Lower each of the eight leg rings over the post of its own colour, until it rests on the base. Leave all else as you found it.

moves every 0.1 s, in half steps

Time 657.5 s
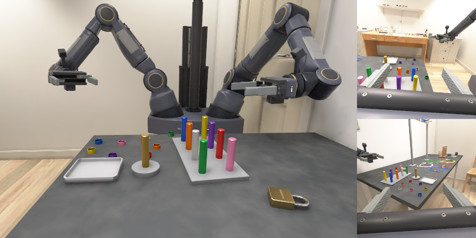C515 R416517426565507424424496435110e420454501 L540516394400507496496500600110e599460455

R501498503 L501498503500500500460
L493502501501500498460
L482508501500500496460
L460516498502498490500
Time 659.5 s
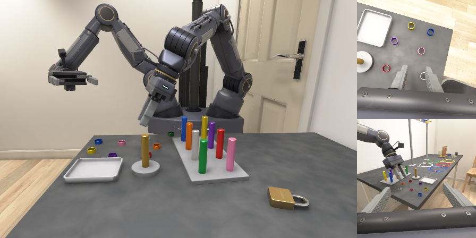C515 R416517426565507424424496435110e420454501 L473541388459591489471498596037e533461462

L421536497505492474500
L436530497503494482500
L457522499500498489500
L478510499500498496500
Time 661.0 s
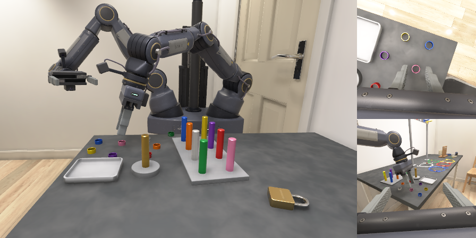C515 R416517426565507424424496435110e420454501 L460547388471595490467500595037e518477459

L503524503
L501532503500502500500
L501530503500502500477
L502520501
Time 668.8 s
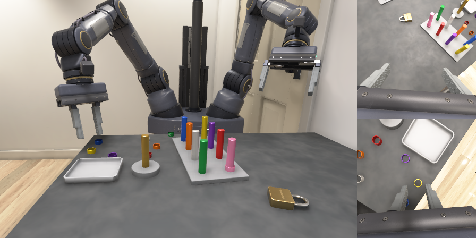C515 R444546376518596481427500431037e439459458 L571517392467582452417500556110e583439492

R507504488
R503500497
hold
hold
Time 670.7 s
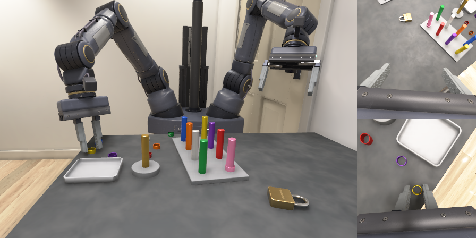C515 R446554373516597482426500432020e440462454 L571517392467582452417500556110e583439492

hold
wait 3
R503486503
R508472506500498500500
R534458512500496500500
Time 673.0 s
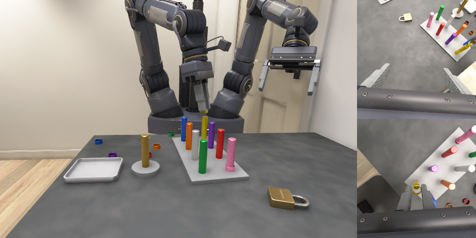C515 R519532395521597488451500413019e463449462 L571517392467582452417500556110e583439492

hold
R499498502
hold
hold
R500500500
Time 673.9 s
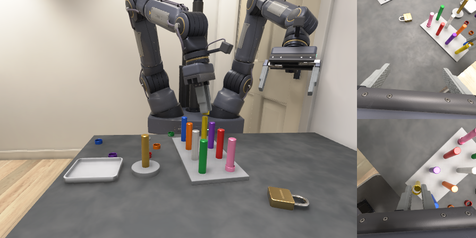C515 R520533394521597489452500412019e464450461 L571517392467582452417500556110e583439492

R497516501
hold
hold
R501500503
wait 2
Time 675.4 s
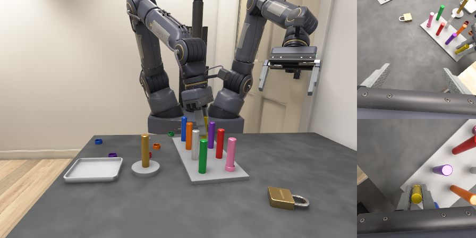C515 R520550394521597488452500412019e466454455 L571517392467582452417500556110e583439492

R499514502
R499508502
hold
R499500502
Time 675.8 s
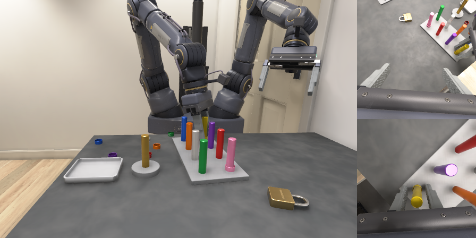C515 R520552394521597489452500412037e467454454 L571517392467582452417500556110e583439492

hold
hold
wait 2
R498484504
R498468506
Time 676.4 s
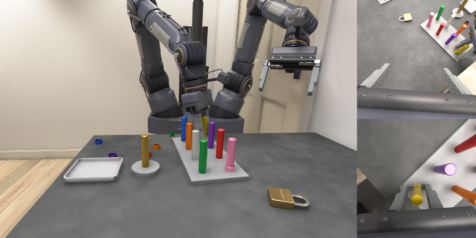C515 R520551395521597489452500412037e466454455 L571517392467582452417500556110e583439492

R496442505498502499500e484484522
R488420502500506500500
R464420502500510500500
R437438504500510500500
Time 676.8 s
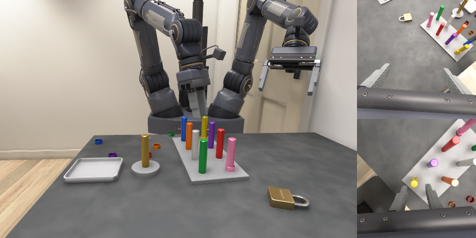C515 R514535395521597487448500415037e462449462 L571517392467582452417500556110e583438492

R413472504500512500500
R400506505500516500500
R397530506500516500500
R400542505500514500500
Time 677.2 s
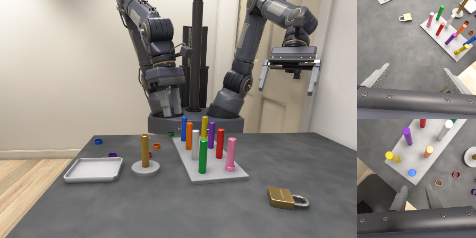C515 R494537396519597485439500421037e454447469 L571517392467582452417500556110e583439492

R409548504500512500500
R422546504500508500500
R442536503499506502500
R465522505
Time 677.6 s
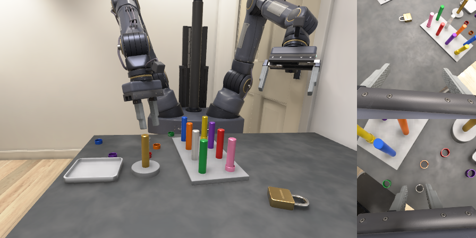C515 R479546396518597483434500425037e449448469 L571517392467582452417500556110e583439492

R485510504
R495502502
hold
hold
R499510502
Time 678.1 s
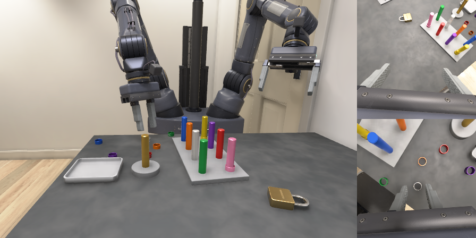C515 R478547396518597483434499425037e448448469 L571517392467582452417500556110e583438492

R497524501503500499500e492512483
R497532501
R500532500500500500477
R502520501
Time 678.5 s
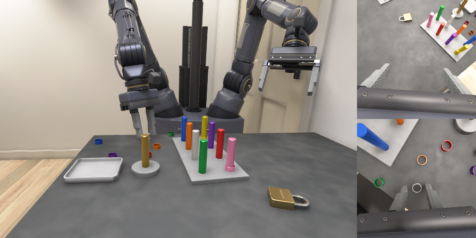C515 R477553396518597484434500425037e447451466 L571517392467582452417500556110e583439492

R501510503500500500500
hold
hold
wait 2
R500498500500500500494
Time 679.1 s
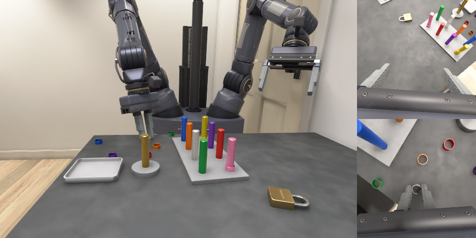C515 R477554396518597485434500425019e447451465 L571517392467582452417500556110e583439492

hold
hold
hold
R500486504
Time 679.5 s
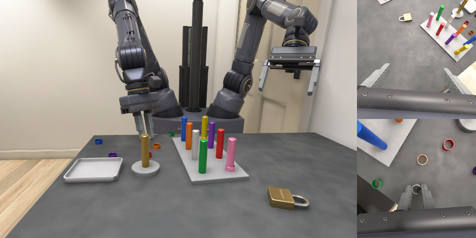C515 R477554396518597485434501425019e447451465 L571517392467582452417500556110e583439492

R501472503
R516458487
R534450467
R549446451
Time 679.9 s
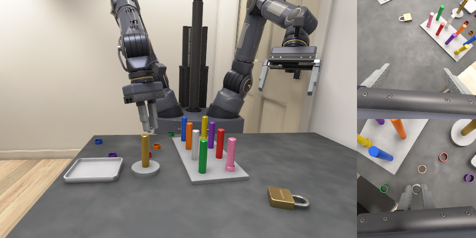C515 R482545391518597485434501425019e449450466 L571517392467582452417500556110e583439492

R557448444
R562450437
R564454432
R567462431498500499500
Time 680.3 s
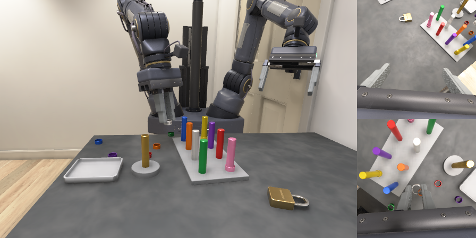C515 R495535377518597485434501425019e457453458 L571517392467582452417500556110e583439492

R569468431
R564478438
R557488444
R539498460
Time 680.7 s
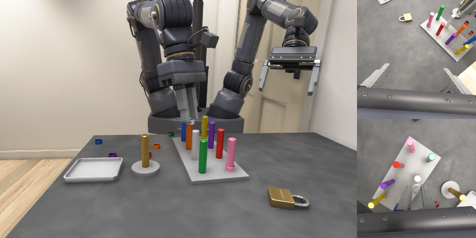C515 R508532365518597485434501425019e468461447 L571517392467582452417500556110e583439492

R524500473
R512500488
hold
hold
hold
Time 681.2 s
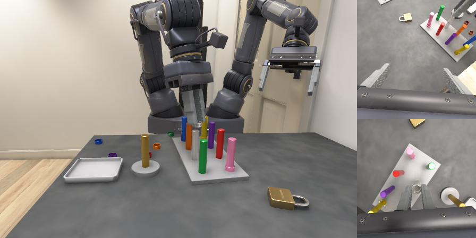C515 R510532362519597484434500425019e471464444 L571517392467582452417500556110e583439492

hold
R496502505
R495506507
R496512505
R499516502
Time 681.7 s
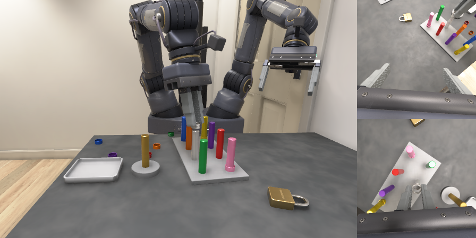C515 R510533363519597484434500425019e470464444 L571517392467582452417500556110e583439492

R499512502
hold
hold
R498494504
R498488506501500503500e496502498
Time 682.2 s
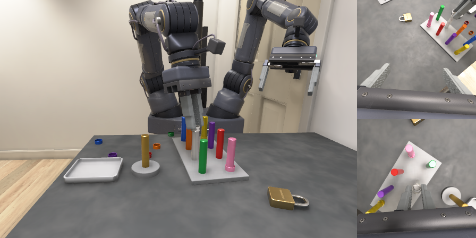C515 R510534363519597484434500425019e470464444 L571517392467582452417500556110e583439492

R499488502
R500496500502500501500
R500506500
R499512502
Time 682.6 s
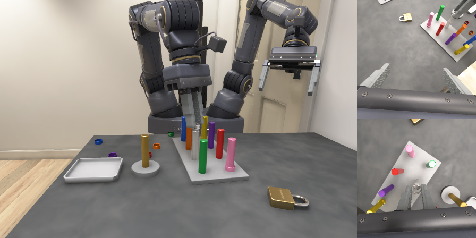C515 R510534363518597485434501425019e470464443 L571517392467582452417500556110e583439492

R499510502
hold
hold
R498494504502500501500
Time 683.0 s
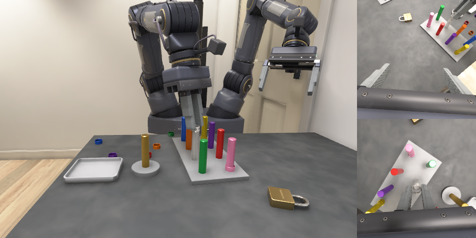C515 R510535363518597485434501425019e470465443 L571517392467582452417500556110e583439492

R498488506505500504500
R499486502505500504500
R502494501506500502500
R500506500504500502500
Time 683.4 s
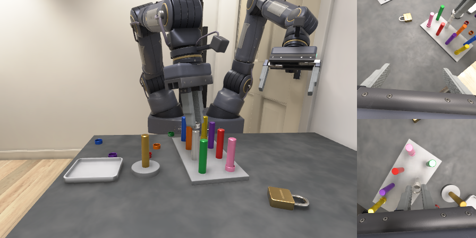C515 R510533363515598489434502425019e472466442 L571517392467582452417500556110e583439492

R500514500
R499510502
hold
hold
R498494504
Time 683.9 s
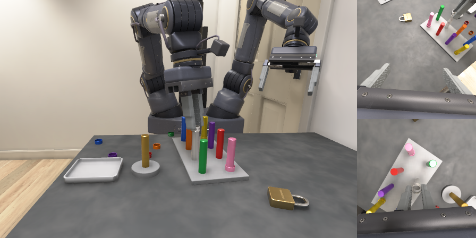C515 R510535363515598489434502425019e472466442 L571517392467582452417500556110e583439492

R498488506
R498488504
R500494500502500501500
R500506500
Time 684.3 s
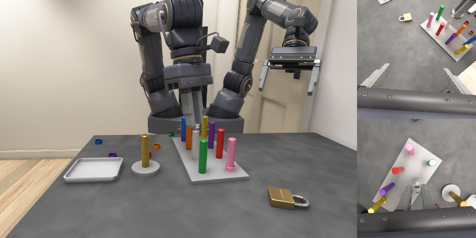C515 R509533363515598490434502425019e472466442 L571517392467582452417500556110e583439492

R499514502
R499510502
hold
hold
R498494504
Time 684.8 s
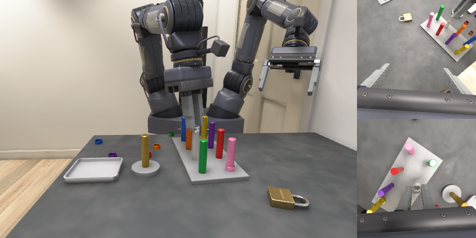C515 R510535363515598490434502425019e472467441 L571517392467582452417500556110e583439492

R498486506
R499486502
R501494498
R501506498
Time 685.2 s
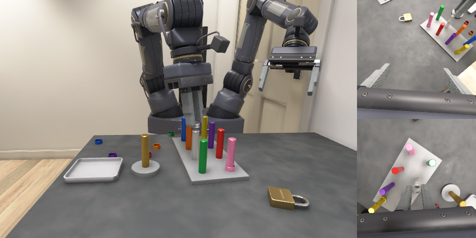C515 R509533363515598490434502425019e473467441 L571517392467582452417500556110e583439492

R500512500
R499510502
hold
hold
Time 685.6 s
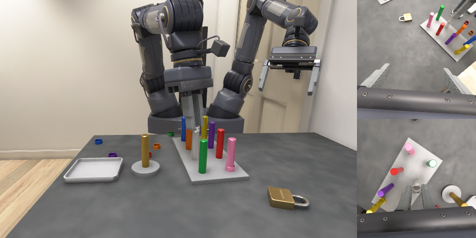C515 R510535363515598490434502425019e473467441 L571517392467582452417500556110e583439492

R500494500
R502488501502500501500
R503488499504500502500
R503494499
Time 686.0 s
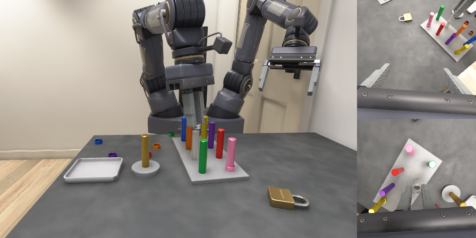C515 R510533362514599492434503425019e474468440 L571517392467582452417500556110e583439492

R501506498
R500514500
hold
hold
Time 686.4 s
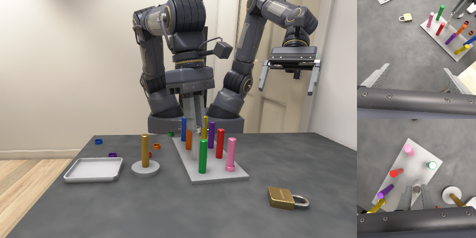C515 R510535362514599492434503425019e474469440 L571517392467582452417500556110e583439492

hold
R498510504
R498524504
R499538502
R499546502
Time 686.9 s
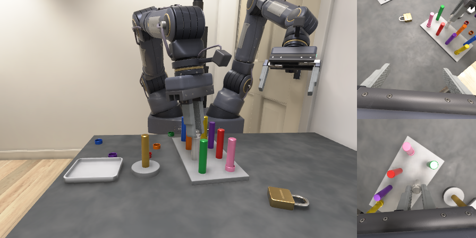C515 R510540362514599492434503425019e474470439 L571517392467582452417500556110e583439492

R499552502
R499550502
R499538502499500502500
R499526502499500502518
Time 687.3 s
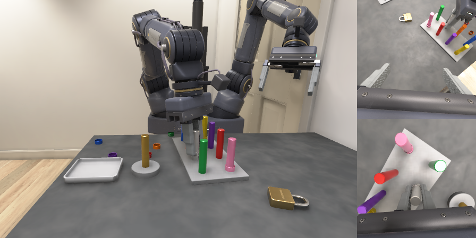C515 R510549362514599492434503425019e474472437 L571517392467582452417500556110e583439492

R499512502500500500500
R499506502
hold
R499500502
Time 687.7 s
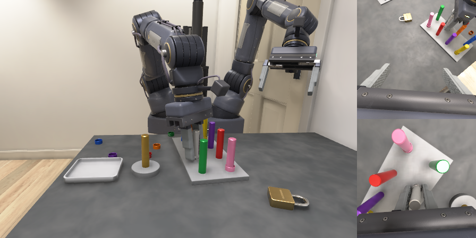C515 R510552362513599492434503425032e474473437 L571517392467582452417500556110e583439492

hold
hold
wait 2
R493492506
R482480512
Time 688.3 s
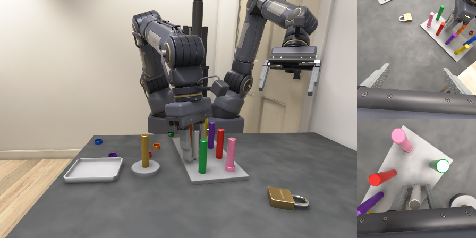C515 R510552362513599492434503425037e474472437 L571517392467582452417500556110e583439492

R465464520
R452450530
R442438538498500499500
R435438544496500498500e444450550
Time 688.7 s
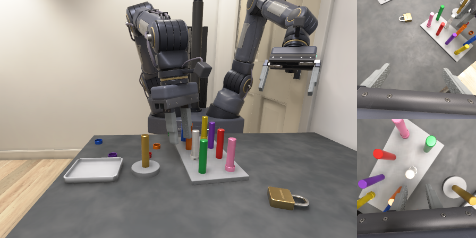C515 R500542368514599491434503425037e467463444 L571517392467582452417500556110e583439492

R435460550495500496500
R441490555493500495500
R457524554492500494500
R471546546491500496500
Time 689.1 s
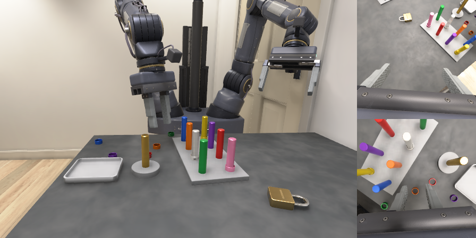C515 R488540379517598486434501425037e455454456 L571517392467582452417500556110e583438492

R487546529
R494532515
R499516506
hold
